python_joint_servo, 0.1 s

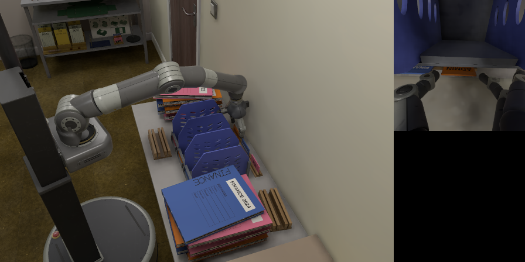R joints 27 67 32 61 -53 61 -81, 792 -149 64, 13 -2 -99, 32 95 2, 92, tips 0 -59 176, 30 123 158, 0 56 178, -30 124 158. Torso joints 732. Base. Camera -128 -1052 1181, 44 60 -67, 81 -58 1
arm.servo_j([0.476, 1.174, 0.553, 1.072, -0.928, 1.066, -1.420])
arm.gripper.move(0.092)
arm.move_thumb(0.000, -0.059, 0.176)
arm.move_index(0.030, 0.123, 0.158)
arm.move_middle(0.000, 0.056, 0.178)
arm.move_ring(-0.030, 0.124, 0.158)
torso.move(0.732)
base.move(0.000, 0.000, 0.000)

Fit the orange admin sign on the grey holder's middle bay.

arm.servo_j([0.474, 1.189, 0.549, 1.070, -0.928, 1.048, -1.412])
arm.move_index(0.030, 0.125, 0.157)
arm.move_middle(0.000, 0.057, 0.178)
arm.move_ring(-0.030, 0.125, 0.157)
